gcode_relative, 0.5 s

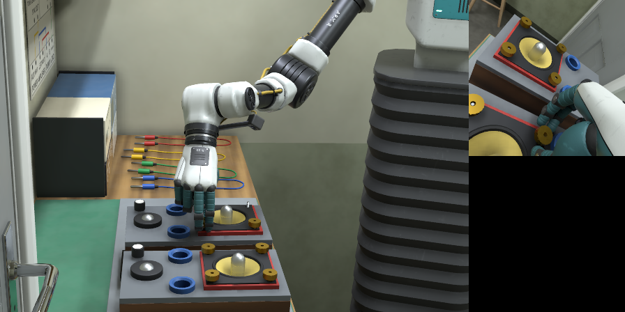R 560 -422 131, -1 -1 -100, 98 21 -1, 24, tips 15 27 124, 24 66 125, 7 67 125, -10 40 65, -21 39 58. Base. Camera 1743 -95 697, -92 -21 -34, -24 97 4

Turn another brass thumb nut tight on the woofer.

G91 G1 X0.4 Y0.3 Z0.0 A0.0 B0.3 C14.2 S10.8
M100 (thumb) 0.3 8.7 -2.4
M100 (index) -0.9 -4.5 -1.3
M100 (middle) -0.1 -4.1 -1.4
M100 (ring) 0.0 -0.1 -1.4
M100 (little) -0.4 0.1 -1.9
